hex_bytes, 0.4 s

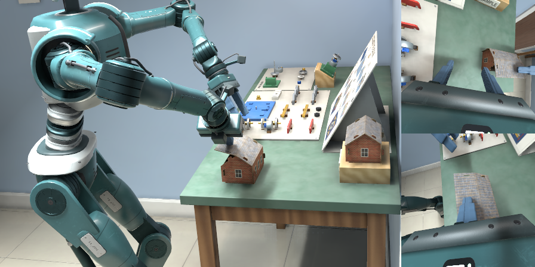R 21 565 1446, 20 70 68, 96 -1 -28, 0. L 63 553 1630, 42 82 -39, -40 -22 -89, 66. Base. Camera 1476, -3 35 94, 100 10 0

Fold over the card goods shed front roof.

72D8098CD800800800FFD84A7D678D79778A7CF670800800800
